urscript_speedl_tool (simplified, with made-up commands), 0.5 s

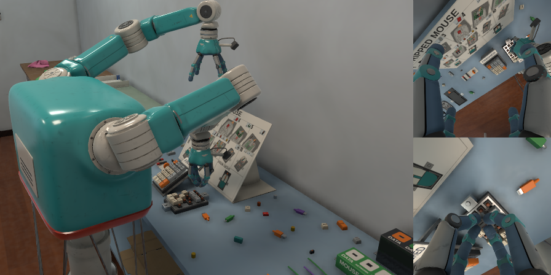R -14 622 1170, 1 100 0, -85 1 -52, 10, tips 0 -12 123, 12 0 123, 0 12 123, -12 0 123. L 9 296 1336, 0 100 0, 57 0 -82, 126, tips 0 73 123, 73 0 123, 0 -73 123, -73 0 123. Base. Camera 702, 0 37 93, 100 -1 0

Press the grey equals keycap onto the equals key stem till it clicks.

right: speedl(in_tool([-0.013, 0.009, 0.008, 0.00, 0.00, 0.04]), a=5)
right: rq_move(255)
right: set_thumb([0.000, 0.000, 0.000])
right: set_index([0.000, 0.000, 0.000])
right: set_middle([0.000, 0.000, 0.000])
right: set_ring([0.000, 0.000, 0.000])
left: speedl(in_tool([0.000, 0.000, 0.000, 0.00, 0.00, 0.00]), a=5)
left: rq_move(0)
left: set_thumb([0.000, 0.000, 0.000])
left: set_index([0.000, 0.000, 0.000])
left: set_middle([0.000, 0.000, 0.000])
left: set_ring([0.000, 0.000, 0.000])
set_base([0.000, 0.000, 0.000])
